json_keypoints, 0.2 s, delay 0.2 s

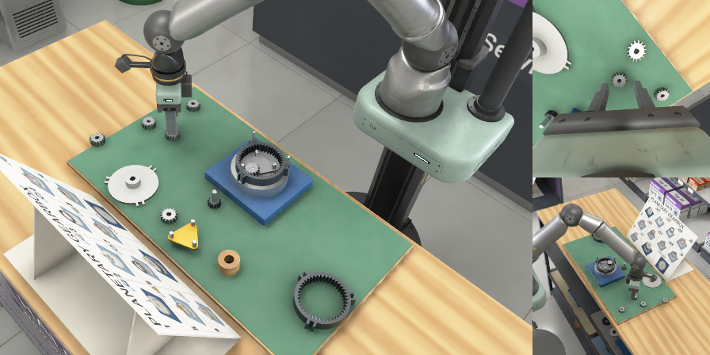R 513 -310 59, 0 0 -100, -67 -74 0, 46. Camera 1027 360 866, -51 -40 -76, -68 73 8
{"arm": {"points": [512.8, -310.3, 178.9, 534.9, -285.5, 58.9, 490.5, -334.4, 58.9]}}

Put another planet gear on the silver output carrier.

{"arm": {"points": [516.2, -308.7, 154.6, 538.7, -284.4, 34.6, 494.3, -333.4, 34.6]}}
